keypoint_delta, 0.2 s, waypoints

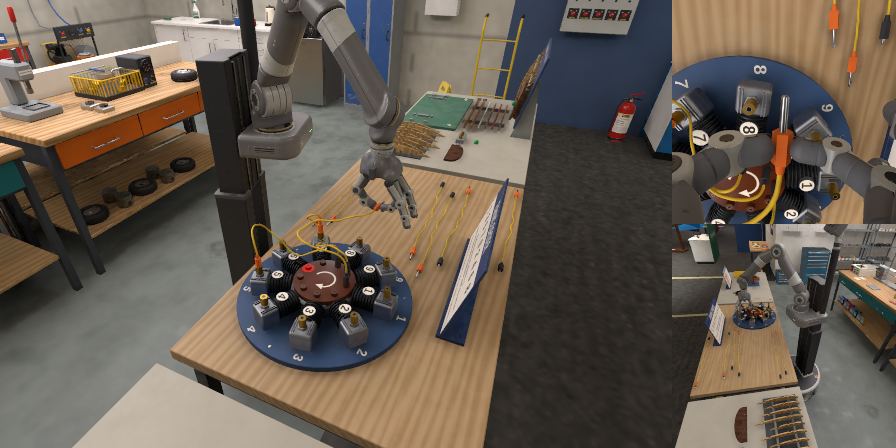R 118 591 961, 1 100 -1, 88 -1 -47, 11, tips 0 -20 157, 30 94 176, 0 14 160, -30 94 176. Base. Camera 1644, 0 56 83, 100 0 0

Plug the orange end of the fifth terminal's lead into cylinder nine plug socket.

R517524462510500495490500505t500505497i500500500m500491496r500500500 B500500500
